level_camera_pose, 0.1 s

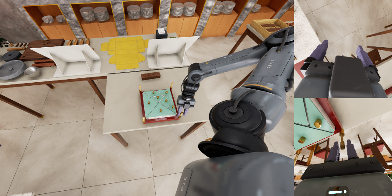R 226 666 293, -5 93 -37, 99 0 -14, 26. L -647 489 29, -44 87 24, 48 0 88, 94. Base. Head -61 58. Camera 774, 0 85 52, 100 0 0
R556666323495593463599500486026 L338622257456587524548500588094 B500500500 E500500

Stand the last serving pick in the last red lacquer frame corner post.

R556660323495593463599500486060
